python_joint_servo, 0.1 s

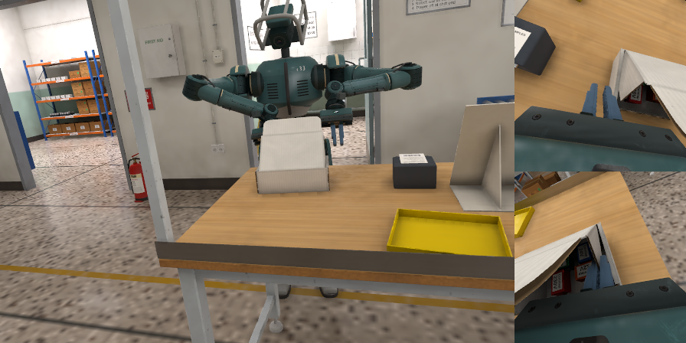R joints 97 25 -119 126 -151 87 -53, 462 -84 104, 79 -5 -61, -15 -98 -11, 2. L joints 84 53 -92 131 -136 79 -100, 461 173 132, 62 -2 -78, -5 -100 -1, 12. Torso joints 350. Base. Camera 1696 61 414, -95 -14 -28, -11 99 -11
right.servo_j([1.689, 0.432, -2.081, 2.206, -2.633, 1.515, -0.918])
right.gripper.move(0.002)
left.servo_j([1.464, 0.929, -1.614, 2.285, -2.370, 1.376, -1.743])
left.gripper.move(0.012)
torso.move(0.350)
base.move(0.000, 0.000, 0.000)

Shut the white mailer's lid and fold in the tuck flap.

right.servo_j([1.688, 0.437, -2.080, 2.207, -2.628, 1.505, -0.920])
right.gripper.move(0.000)
left.servo_j([1.510, 0.851, -1.570, 1.992, -2.084, 1.346, -1.934])
left.gripper.move(0.007)
